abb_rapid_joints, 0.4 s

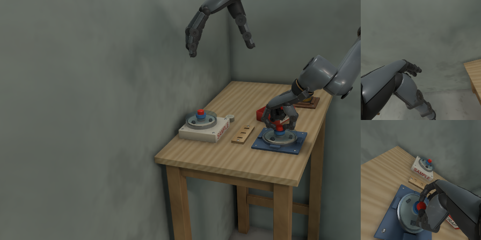R joints -2 37 -50 97 -17 -69 100, 431 -239 41, 0 -1 -100, 79 -61 1, 7, tips 14 30 107, 25 61 108, 6 45 64, -14 43 57. L joints 87 56 -91 111 54 -65 86, 619 63 394, 0 0 -100, -100 0 0, 96, tips 17 13 122, 29 -106 123, 6 -107 125, -18 -107 121. Torso joints 836. Base. Camera 687 915 612, 3 -91 -41, -100 0 -9
T_ROB_R: MoveAbsJ [-2.3,37.1,-50.0,97.0,-17.5,-69.0,100.2], vmax, fine, tool0;
T_ROB_R: g_MoveTo 7.0;
T_ROB_R: Set_thumb [14.3,29.8,106.5];
T_ROB_R: Set_index [25.3,61.4,108.3];
T_ROB_R: Set_middle [5.6,45.3,63.6];
T_ROB_R: Set_ring [-13.6,43.2,56.6];
T_ROB_L: MoveAbsJ [87.3,56.3,-90.7,111.1,53.6,-64.7,86.1], vmax, fine, tool0;
T_ROB_L: g_MoveTo 96.0;
T_ROB_L: Set_thumb [16.9,12.6,122.0];
T_ROB_L: Set_index [29.1,-106.0,123.5];
T_ROB_L: Set_middle [5.6,-106.9,124.6];
T_ROB_L: Set_ring [-18.0,-107.0,121.0];
Set_torso [836.4];
Set_base [0.0,0.0,0.0];

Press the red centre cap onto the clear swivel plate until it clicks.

T_ROB_R: MoveAbsJ [-2.7,37.6,-49.6,98.3,-16.9,-69.9,99.4], vmax, fine, tool0;
T_ROB_R: g_MoveTo 0.0;
T_ROB_R: Set_thumb [20.6,51.7,96.3];
T_ROB_R: Set_index [23.3,40.8,96.2];
T_ROB_R: Set_middle [5.6,45.4,63.6];
T_ROB_R: Set_ring [-13.5,43.2,56.6];
T_ROB_L: MoveAbsJ [87.4,56.4,-90.6,111.3,53.6,-64.7,86.1], vmax, fine, tool0;
Set_base [0.1,0.0,0.0];
